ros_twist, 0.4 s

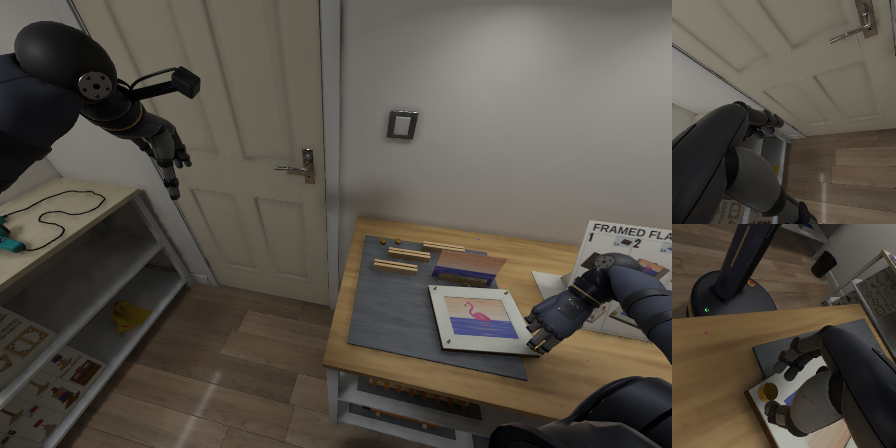R 244 -578 72, 0 0 -100, -21 98 0, 30, tips 15 24 124, 24 70 125, 6 69 125, -10 41 65, -22 39 60. L 610 142 441, 0 0 -100, -100 0 0, 96, tips 15 12 123, 21 -106 124, 4 -106 125, -13 -107 122, -28 -104 102. Base. Camera 131 -24 687, 72 -21 -66, -28 -96 0

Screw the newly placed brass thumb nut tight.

right_twist: {linear: {x: 0.000, y: -0.001, z: -0.050}, angular: {x: 0.00, y: 0.00, z: 0.00}}
right_gripper: {position: 0.030}
right_thumb: {thumb_x: 0.000, thumb_y: 0.000, thumb_z: 0.000}
right_index: {index_x: 0.000, index_y: 0.000, index_z: 0.000}
right_middle: {middle_x: 0.000, middle_y: 0.000, middle_z: 0.000}
right_ring: {ring_x: 0.000, ring_y: 0.000, ring_z: 0.000}
right_little: {little_x: 0.000, little_y: 0.000, little_z: 0.000}
left_twist: {linear: {x: 0.001, y: 0.000, z: -0.001}, angular: {x: 0.00, y: 0.00, z: 0.00}}
left_gripper: {position: 0.096}
left_thumb: {thumb_x: 0.000, thumb_y: 0.000, thumb_z: 0.000}
left_index: {index_x: 0.000, index_y: 0.000, index_z: 0.000}
left_middle: {middle_x: 0.000, middle_y: 0.000, middle_z: 0.000}
left_ring: {ring_x: 0.000, ring_y: 0.000, ring_z: 0.000}
left_little: {little_x: 0.000, little_y: 0.000, little_z: 0.000}
cmd_vel: {linear: {x: 0.000, y: 0.000}, angular: {z: 0.000}}
